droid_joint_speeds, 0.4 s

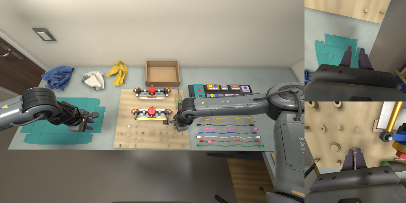R joints 88 30 -126 111 -56 -14 -118, 372 -163 24, 0 0 -100, 97 25 -1, 12. L joints 111 68 -125 129 -74 -3 -122, 348 331 171, 0 0 -100, -100 1 0, 25. Torso joints 678. Base. Head 0 66. Camera 219 0 768, 41 0 -91, 0 -100 0

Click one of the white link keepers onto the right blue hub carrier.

[0.08, 0.02, 0.04, 0.08, -0.08, 0.04, 0.08, 1.00, 0.00, 0.00, 0.00, 0.00, 0.00, 0.00, 0.00, 0.74, 0.000, 0.000, 0.000, 0.000, 0.00, 0.00]
